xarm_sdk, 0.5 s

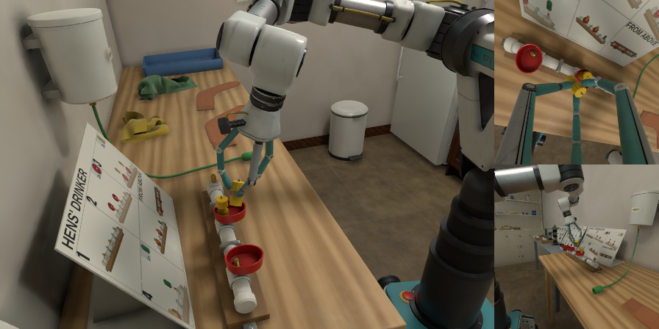R 586 47 157, 30 -11 -95, 7 -99 13, 21, tips 0 -15 197, 17 7 199, -15 8 198. Base. Camera 573 650 587, -1 -85 -53, -100 5 -6
arm.set_servo_cartesian([585.8, 46.7, 157.5, 172.1, -16.9, 6.2])
arm.set_gripper_position(102)
arm.move_thumb(0.0, -14.8, 197.3)
arm.move_index(17.0, 7.5, 198.6)
arm.move_middle(-15.4, 8.3, 198.2)
base.move(0.0, 0.0, 0.0)

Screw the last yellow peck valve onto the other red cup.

arm.set_servo_cartesian([593.9, 115.2, 163.8, 154.9, -12.8, 67.3])
arm.set_gripper_position(31)
arm.move_thumb(0.0, -6.4, 194.6)
arm.move_index(-2.0, 0.5, 192.6)
arm.move_middle(3.1, 1.7, 191.3)
base.move(0.0, -0.1, 0.0)
